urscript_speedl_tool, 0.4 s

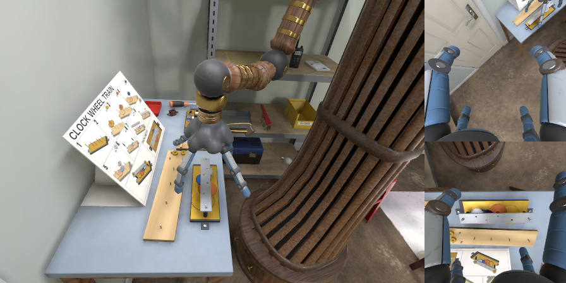R 11 464 462, 0 100 0, -69 0 -72, 195, tips 0 -107 179, 145 0 158, 0 108 179, -144 0 159. L 317 -7 -9, -51 86 -2, -8 -2 100, 195, tips 0 110 179, 110 0 179, 0 -110 179, -110 0 179. Camera 575, 4 61 79, 100 -6 0

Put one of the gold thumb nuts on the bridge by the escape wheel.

speedl(in_tool([-0.043, -0.015, -0.010, -0.16, 0.02, 0.37]), a=5) # right
rq_move(42) # right
set_thumb([0.000, 0.018, 0.000]) # right
set_index([0.000, 0.000, 0.000]) # right
set_middle([0.000, -0.041, 0.001]) # right
set_ring([0.000, 0.000, 0.000]) # right
speedl(in_tool([0.000, 0.000, 0.000, 0.00, 0.00, 0.00]), a=5) # left
rq_move(0) # left
set_thumb([0.000, 0.000, 0.000]) # left
set_index([0.000, 0.000, 0.000]) # left
set_middle([0.000, 0.000, 0.000]) # left
set_ring([0.000, 0.000, 0.000]) # left
